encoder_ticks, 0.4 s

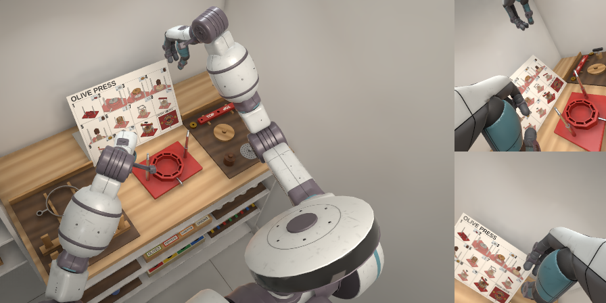R joints 73 23 -16 89 29 -108 15, 808 -275 442, 0 0 -100, 100 0 0, 22, tips 21 37 153, 33 79 154, 9 79 155. L joints 56 29 -38 118 43 -84 22, 653 16 278, 15 -10 -98, -81 56 -18, 14, tips 24 -34 134, 26 -83 135, 8 -54 93. Torso joints 559. Base. Camera -40 393 1430, 37 -47 -80, -63 -76 15
2876,2312,1866,3059,2380,814,2218,22,21,37,153,33,79,154,9,79,155,2687,2381,1613,3394,2542,1095,2297,14,24,-34,134,26,-83,135,8,-54,93,559,0,0,2048

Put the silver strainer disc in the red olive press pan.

2876,2312,1866,3059,2380,814,2218,22,21,37,153,34,79,154,9,80,155,2687,2380,1613,3394,2542,1095,2297,15,24,-34,134,25,-83,135,9,-55,93,558,-1,48,2033
